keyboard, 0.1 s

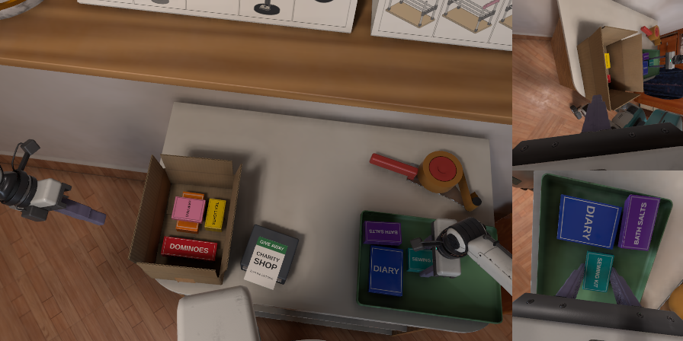R 445 1220 251, 0 100 0, 9 0 100, 57. L -337 990 295, 57 82 -6, 81 -58 -9, 0. Base. Camera 1239, 1 92 38, 100 -1 0

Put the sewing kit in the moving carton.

R> d1 r8 w3 x4
